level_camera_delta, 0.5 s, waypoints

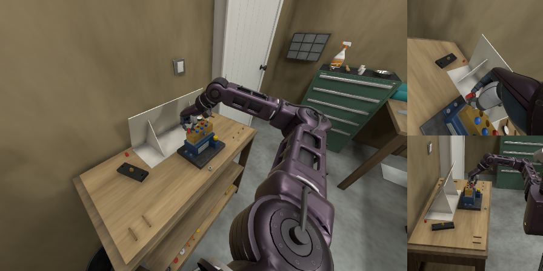R -60 328 440, -6 100 2, -94 -6 34, 3, tips 13 28 105, 13 52 106, 5 37 56, -9 34 50, -18 34 45. Base. Head -49 39. Camera 551, 0 63 77, 100 0 0

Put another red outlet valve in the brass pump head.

R512493564501459504497t501508498i501493498m500500500r500500500l500500500 B500500500
